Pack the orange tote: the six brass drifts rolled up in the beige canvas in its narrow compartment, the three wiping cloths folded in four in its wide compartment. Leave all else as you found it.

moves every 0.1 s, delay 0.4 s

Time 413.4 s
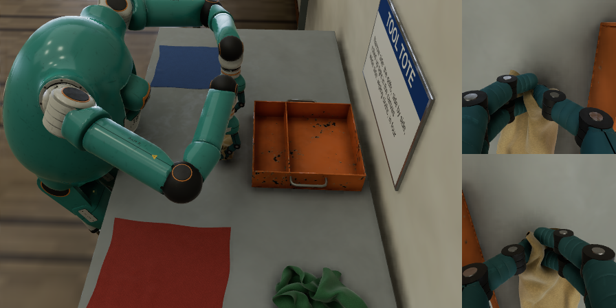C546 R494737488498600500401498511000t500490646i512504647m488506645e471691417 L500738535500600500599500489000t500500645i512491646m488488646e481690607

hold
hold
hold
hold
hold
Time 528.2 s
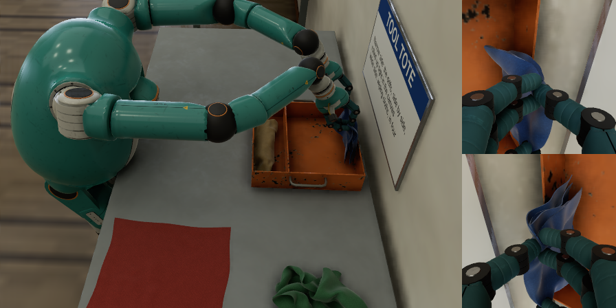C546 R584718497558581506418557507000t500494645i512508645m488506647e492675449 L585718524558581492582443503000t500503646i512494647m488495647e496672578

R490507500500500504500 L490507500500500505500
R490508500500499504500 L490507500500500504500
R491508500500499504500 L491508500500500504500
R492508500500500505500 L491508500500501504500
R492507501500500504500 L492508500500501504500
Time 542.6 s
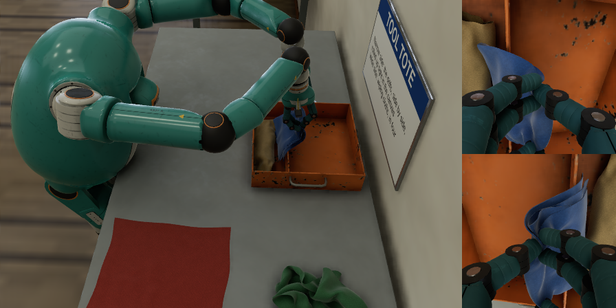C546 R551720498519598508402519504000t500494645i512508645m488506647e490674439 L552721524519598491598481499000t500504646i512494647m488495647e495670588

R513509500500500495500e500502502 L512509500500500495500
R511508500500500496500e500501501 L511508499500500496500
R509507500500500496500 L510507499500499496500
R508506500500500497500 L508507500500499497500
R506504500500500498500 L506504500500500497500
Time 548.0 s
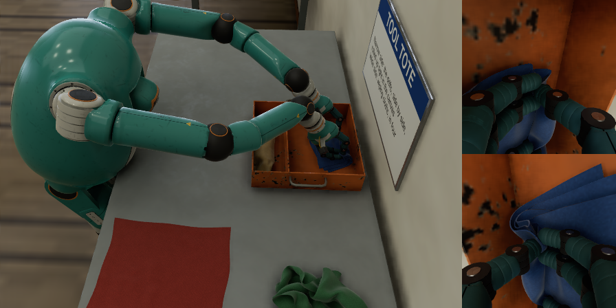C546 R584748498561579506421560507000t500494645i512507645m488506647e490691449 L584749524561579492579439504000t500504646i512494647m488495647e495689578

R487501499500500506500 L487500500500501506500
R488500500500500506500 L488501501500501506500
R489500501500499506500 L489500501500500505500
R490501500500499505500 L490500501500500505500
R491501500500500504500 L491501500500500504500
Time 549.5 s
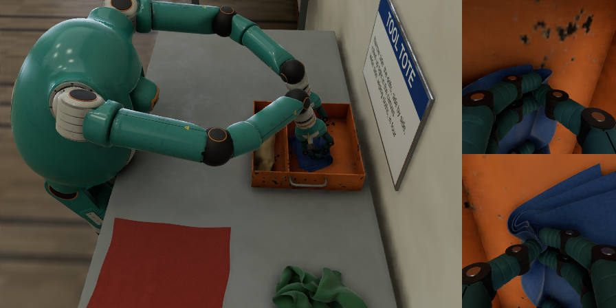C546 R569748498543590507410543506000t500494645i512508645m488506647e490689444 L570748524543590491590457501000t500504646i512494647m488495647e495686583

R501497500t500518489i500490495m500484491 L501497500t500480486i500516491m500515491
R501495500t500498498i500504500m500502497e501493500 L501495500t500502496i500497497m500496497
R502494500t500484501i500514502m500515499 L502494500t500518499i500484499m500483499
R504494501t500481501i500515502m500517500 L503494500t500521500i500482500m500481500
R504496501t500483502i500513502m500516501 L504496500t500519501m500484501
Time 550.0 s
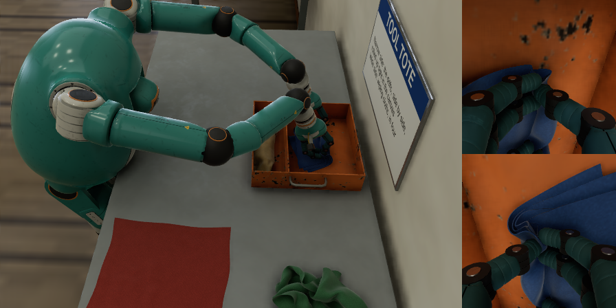C546 R569748498542590507409542506000t500494645i512508645m488506647e490689444 L570748524542590491591458501000t500504646i512494647m488495647e495686583

R506495500500500499500t500493501i500506501m500507501 L506496500500500499500t500508501i500493501m500493501
R507495500500500498500t500499500i500501500m500502500 L507495499500500498500t500501501i500498501m500499501
R508496500500500497500 L508495499500499497500
R509496500500500497500 L509495500500499497500t500499500i500501500m500501500
R510496499500500497500 L510496500500500497500
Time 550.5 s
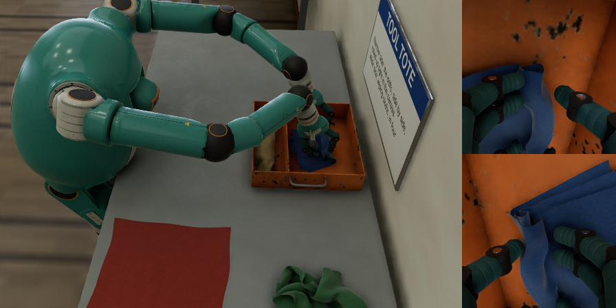C546 R571745498542590507409542506027t500477645i512522647m488521646e490687445 L571746524542590491591458501028t500523645i512479646m488478646e495684583

R512495500500500496500 L512496499500500496500
R513495500500501495500 L513496499500500495500
R514494500500501495500 L514495500500500495500
R514493500500500495500 L514493500500499495500
R512491500500500496500 L512490500500499496500
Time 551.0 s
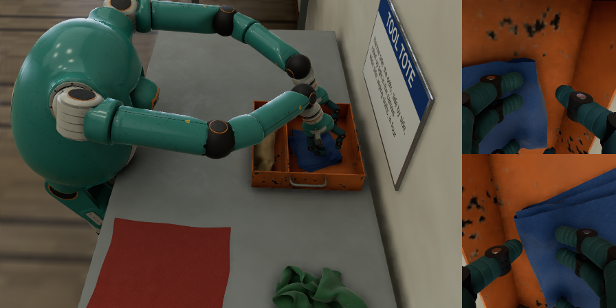C546 R576742498547588507412547506030t500476645i512523647m488523646e491686446 L576743524547588491588453502030t500524646i512477647m488477647e495683581

R509486500 L509485499
R505480500500500501500 L505480500500500501500
R498473500500500505500 L498474500500501505500
R492470500500499508500 L492470501500501508500
R486468500500499510500 L487468501500501510500
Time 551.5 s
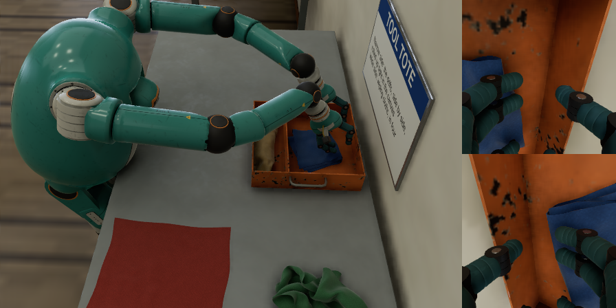C546 R583738498554584506416553507030t500476645i512523647m488523646e491685450 L583738524553584492585447503030t500524646i512477647m488477647e496683577

R482470500500499511500 L483470500500501511500
R481474500500499511500 L481474500501501511500
R482479500500499510500 L481479500501501510500
R486486500500500508500 L486486501500500508500
R491491500500500506500 L491491501500500506500
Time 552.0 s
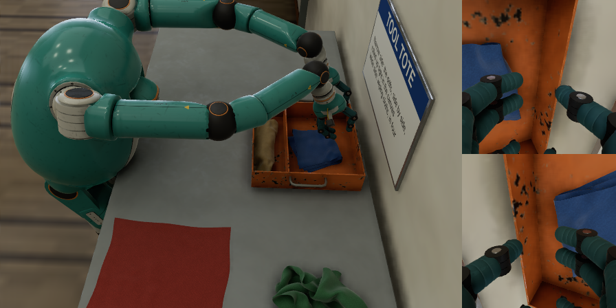C546 R579723498543590507410543506030t500476645i512523647m488523646e492677452 L580724524543590491590457502030t500524646i512477647m488477647e496675575

R495496500 L496496500
hold
R500500500 L499501500
hold
hold
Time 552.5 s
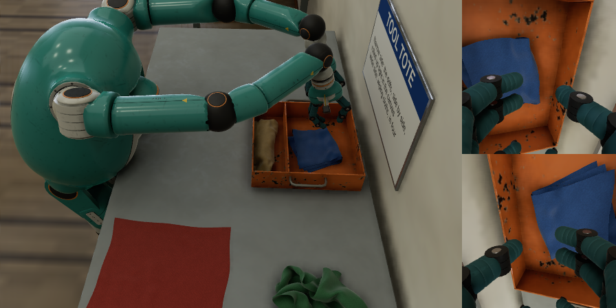C546 R572715498530595508405530505030t500476645i512523647m488523646e492670453 L572715524530595491596470501030t500524646i512477647m488477647e496668575

hold
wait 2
B499497500
B498493500
B497490500
B497486500
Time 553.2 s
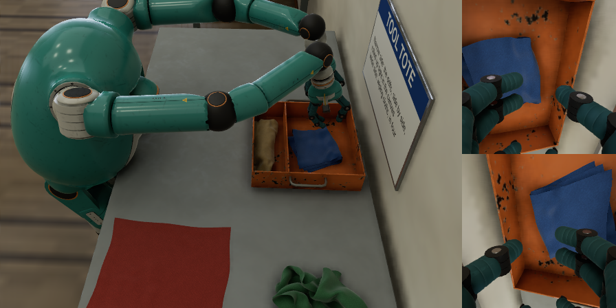C546 R571714498530595508405529505030t500476645i512523647m488523646e492670453 L572715524529595491596471501030t500524646i512477647m488477647e496668575

B496483500
B495480501
B494477501
B493474500
B492471500
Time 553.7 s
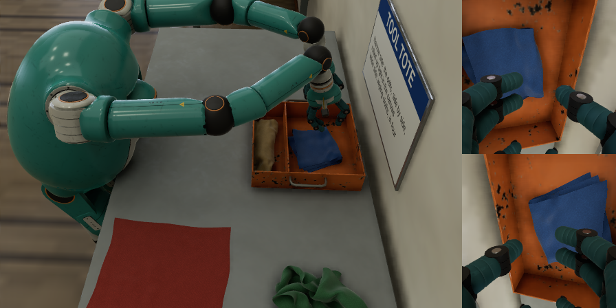C546 R570714493530595508405529505030t500476645i512523647m488523646e491670449 L570715519529595491596471501030t500524646i512477647m488477647e495668571

B492469500
B492467500
B491466500
B491464501
B491462501
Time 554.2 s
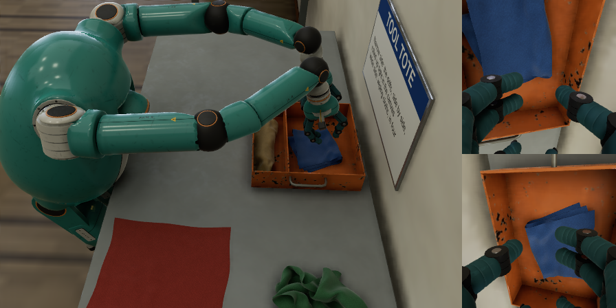C546 R566714480530595508404529505030t500476645i512523647m488523646e487670437 L566715506529595491596471501030t500524646i512477647m488477647e491668558

B490461501
B490461500
B490461500
B490461500
B490461501
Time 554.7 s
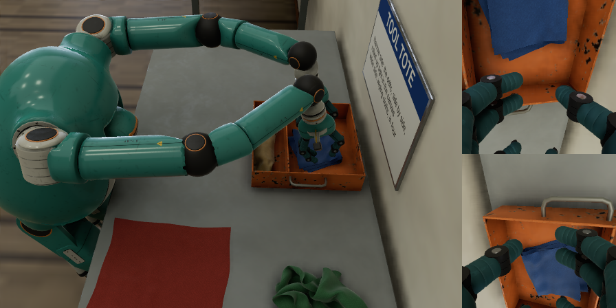C546 R560714461530595508404529505030t500476645i512523647m488523646e482670418 L561715487529595491596471501030t500524646i512477647m488477647e485668540

B490461501
B490462501
B491463500
B491465500
B491467500
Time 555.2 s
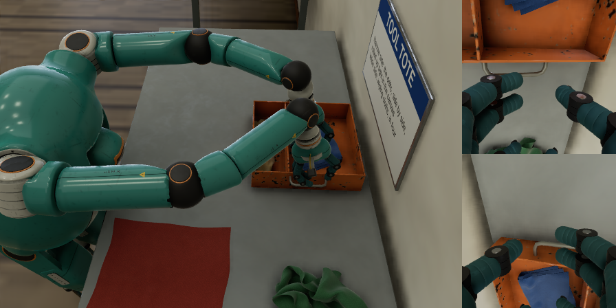C546 R554714440530595508404529505030t500476645i512523647m488523646e476670397 L554715466529595491596471501030t500524646i512477647m488477647e479668519

B492470500
B493472500
B494474501
B494476501
B495480500
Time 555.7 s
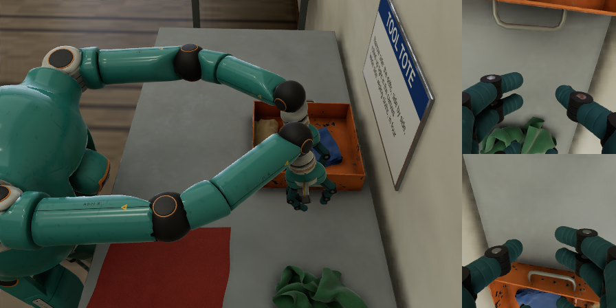C546 R549715422530595508404529504030t500476645i512523647m488523646e470670378 L549715448529595491596471501030t500524646i512477647m488477647e474668500

B495483500
B496486500
B497490500
B499493500
L501500501
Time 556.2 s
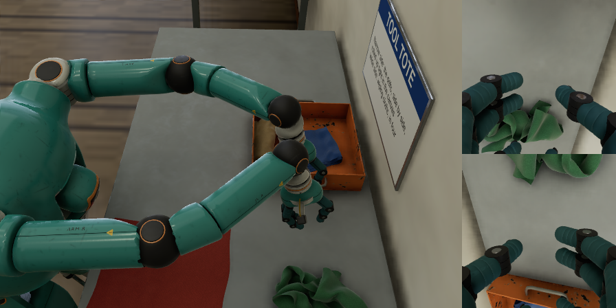C546 R545714409530595508404529504030t500476645i512523647m488523646e466670365 L545715435529595491596471501030t500524646i512477647m488477647e470668486

hold
hold
hold
hold
hold
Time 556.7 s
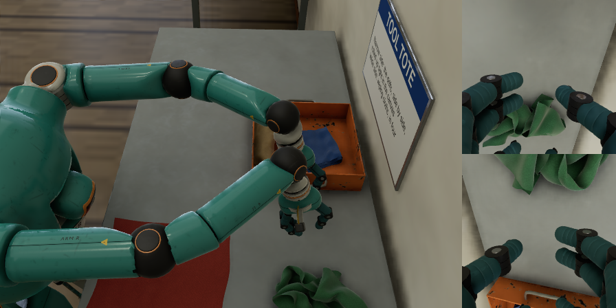C546 R544715405530595508404529504030t500476645i512523647m488523646e465670360 L544715431529595491596471501030t500524646i512477647m488477647e468668481

hold
hold
R496500498 L496500500
R492500496499500501500 L492500500501500501500
R487500494499500503500 L487501501501501502500
R482501493499501504500 L483500501501501503500
